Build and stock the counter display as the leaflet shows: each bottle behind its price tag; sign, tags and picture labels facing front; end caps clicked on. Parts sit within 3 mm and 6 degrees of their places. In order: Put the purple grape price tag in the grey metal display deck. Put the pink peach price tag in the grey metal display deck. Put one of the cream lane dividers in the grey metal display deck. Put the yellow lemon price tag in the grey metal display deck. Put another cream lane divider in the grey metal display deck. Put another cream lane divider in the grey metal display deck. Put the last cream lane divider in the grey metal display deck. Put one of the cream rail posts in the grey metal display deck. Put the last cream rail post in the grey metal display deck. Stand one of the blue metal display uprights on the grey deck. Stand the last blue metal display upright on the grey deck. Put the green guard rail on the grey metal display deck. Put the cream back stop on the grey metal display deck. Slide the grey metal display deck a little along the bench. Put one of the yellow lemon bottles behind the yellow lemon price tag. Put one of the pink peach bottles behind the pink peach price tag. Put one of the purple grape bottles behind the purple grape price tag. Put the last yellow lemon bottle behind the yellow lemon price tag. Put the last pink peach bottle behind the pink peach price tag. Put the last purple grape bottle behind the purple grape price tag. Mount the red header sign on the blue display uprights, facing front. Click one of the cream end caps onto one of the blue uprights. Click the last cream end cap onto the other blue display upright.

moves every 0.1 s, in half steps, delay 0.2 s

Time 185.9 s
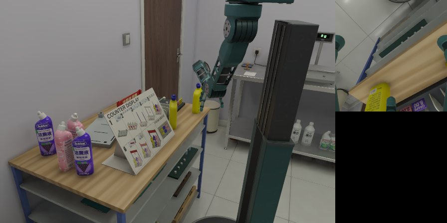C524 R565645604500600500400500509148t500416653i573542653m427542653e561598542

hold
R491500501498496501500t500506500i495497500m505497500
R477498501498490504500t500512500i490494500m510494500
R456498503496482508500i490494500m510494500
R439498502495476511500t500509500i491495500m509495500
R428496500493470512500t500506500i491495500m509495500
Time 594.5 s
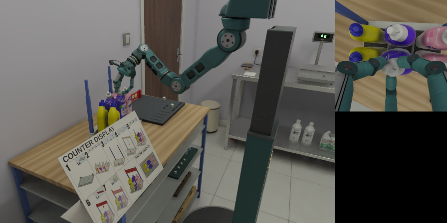C524 R439613565463592488553531579023t500483652i517510651m480511652e519599559

R502500499t498519490i462491474m541481467
Rt498519490i462491474m541481467
Rt498519490i462491474m541481467
Rt498519490i462491474m541481467
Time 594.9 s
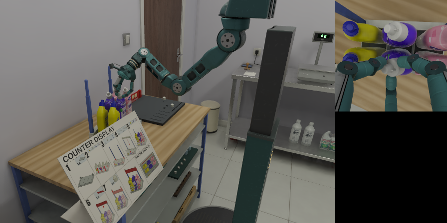C524 R439617565463592488553531579023t500483652i517510651m480511652e521601558

Rt498519490i462491474m541481467
Rt498519490i462491474m541481467
R503496501t498519490i462491474m541481467
R503498501t498519490i462491474m541481467
R503500501t498519490i462491474m541481467
R503502501t498519490i462491474m541481467
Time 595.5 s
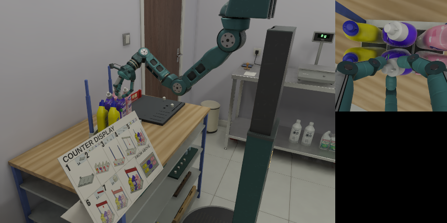C524 R439617565463592488553531579023t500483652i517510651m480511652e521601558

Rt498519490i462491474m541481467
R503502501t498516492i467492479m536482473
R502502499t499507497i486495493m518492491
Rt500499500i500500501m500500501
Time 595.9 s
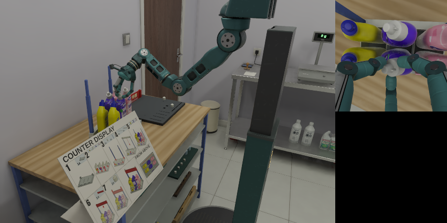C524 R439618565463592488553531579023t500483652i517510651m480511652e521601558

Rt500499500i501500500m499501500
Rt500499500i501501500m499501500
Rt500499499i501501499m499501499
Rt500496499i503502499m497502499
Rt500488500i509505500m492505500
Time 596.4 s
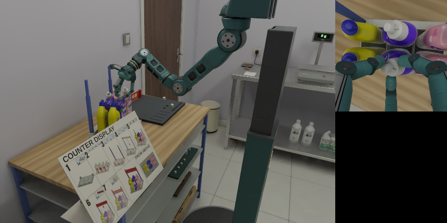C524 R439617565463592488553531579028t500480653i519511652m478513653e521601558

Rt500487500
Rt500493500i505503501m496502501
Rt500499500m501499500
hold
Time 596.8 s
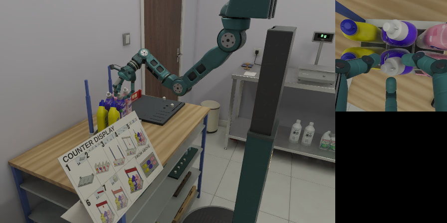C524 R439618565463592488553531579044t500470652i525515652m472516652e521601558

Rm502499500
hold
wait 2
R508480502
R516460506t500502500i498499500m502499500
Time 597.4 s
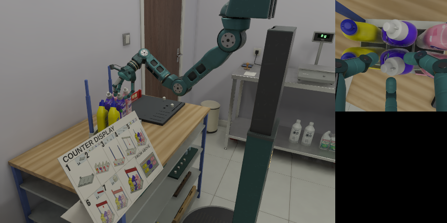C524 R439618565463592488553531579045t500469652i527516652m473516652e521601558

R521444510t500508500i493496500m507496500
R522440517499504498500t500511500i490494500m510494500
R512448535499512498500t500503499i496498499m504497499
R502462556499522498500t500513495i483490492m517490492
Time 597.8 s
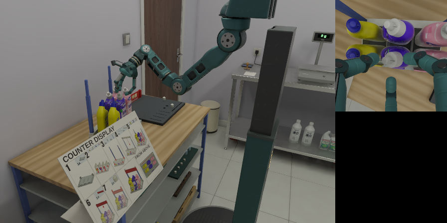C524 R442611566463592488553531579041t500472652i525515652m475515652e521600559

R492474574497530499500t500503500i497498500m503498500
R486482582497536499500t500507498i491495497m509495497
R484484586498538501500t500514493i483490489m517490489
R485486588498538501500t500499501i501501501m499501501
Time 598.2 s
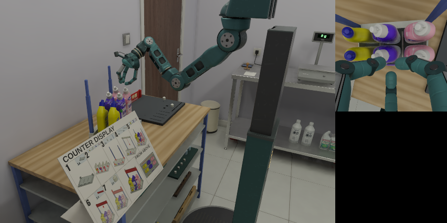C524 R443603576463592492564532570013t500484650i512507649m488507649e519596565

R484486586498538501500t500506498i492496496m508496496
R484488586500538500500t500491505i510506506m490506506
R484490586501538502500
R484488586499538503500
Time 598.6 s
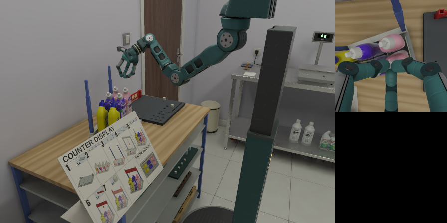C524 R440600594462592501580533550004t500487649i508505648m492505648e518592571

R484488583499538503500
R485488585501538502500
R487490584501538502500
R486488582499538503500
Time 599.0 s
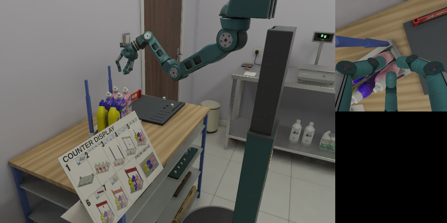C524 R437597612462592510590534526020t500481652i516509652m484509652e517586576

R485488581500538504500
R487490577502536503500
R488492564502530503500
R492492548501522502500
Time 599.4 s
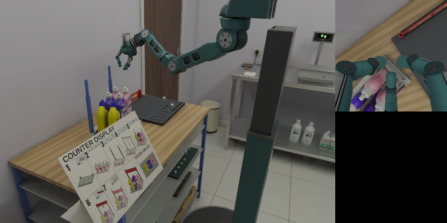C524 R434595628465592518594535505021t500481652i516509652m484509652e515578580

R495496527501512502500
R498498508
hold
hold
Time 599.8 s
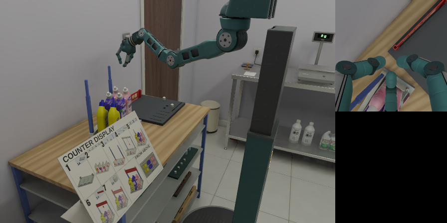C524 R432594641468591525592536486021t500481652i516509652m484509652e513572583

hold
hold
R499502498
hold
hold
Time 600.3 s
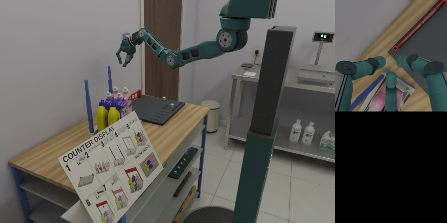C524 R432594641467591526592537486021t500481652i516509652m484509652e513573582

hold
B503500504
B509500513
B514500522
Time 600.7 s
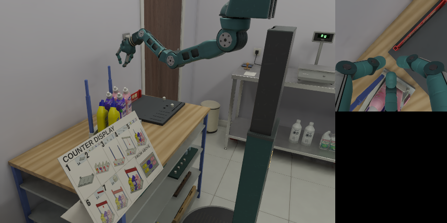C524 R432594640467591526592537486021t500481652i516509652m484509652e513573582

B513500520
hold
hold
hold
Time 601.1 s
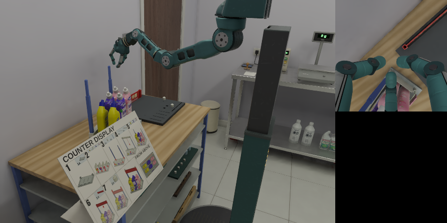C524 R423594635466591524592537491021t500481652i516509652m484509652e507573581

hold
R503498501
hold
hold
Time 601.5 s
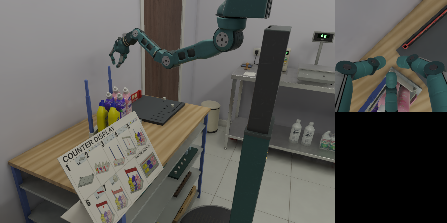C524 R424593635466591524592537491021t500481652i516509652m484509652e506573581

hold
hold
hold
R502500499
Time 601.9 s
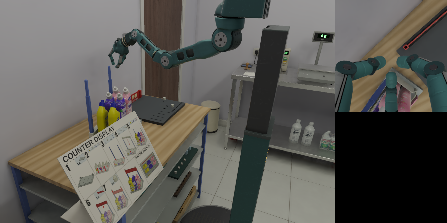C524 R422594635466591524593537491021t500481652i516509652m484509652e506573581

R498510501e500510500
R497524499e500522500
R500534500e500534500
R500540500e500540500
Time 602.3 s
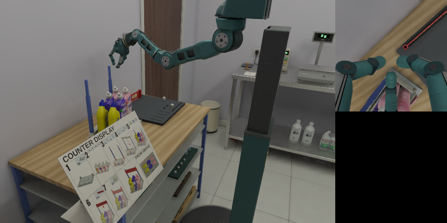C524 R423594635466591524592537491021t500481652i516509652m484509652e506573581

R502550499e502546499
R500550500e502546499
R500548500e502546499
R498544501e500544500
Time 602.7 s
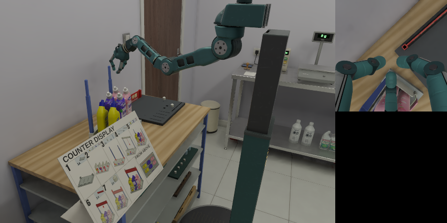C524 R423604635466591524592537491021t500481652i516509652m484509652e506581581

R500544500e500544500
R500544500e500544500
R502544499e500544500
R500542500e500542500
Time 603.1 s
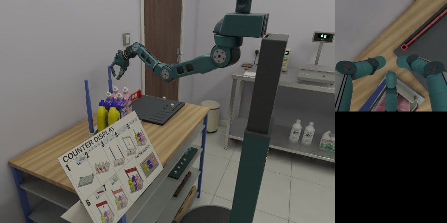C524 R422614635466591524592537491021t500481652i516509652m484509652e506591581

R500540500e500540500
R500538500e500540500
R500540500e500542500
R500544500e500544500
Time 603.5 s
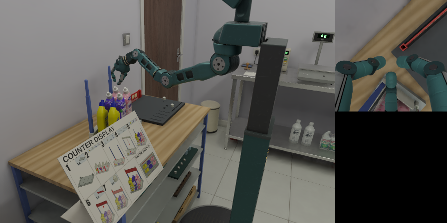C524 R423623635466591524592537491021t500481652i516509652m484509652e506599581

R500544500e500544500
R500542500e500544500
R500542500e500544500
R500544500e500544500
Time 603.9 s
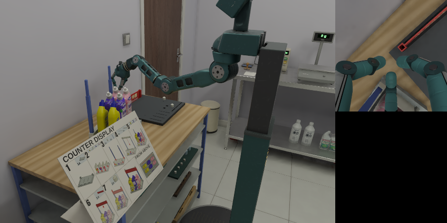C524 R423632635466591524592537491021t500481652i516509652m484509652e506608581

R500544500e500544500
R500546500e500546500
R500540500e498544501
R500532500e498538501
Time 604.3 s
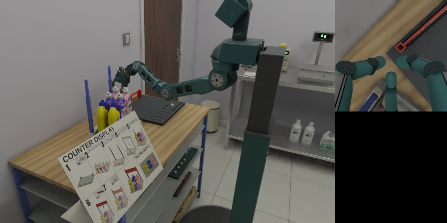C524 R423641635466591524592537491021t500481652i516509652m484509652e506617581

R500518500e498524501
hold
hold
hold
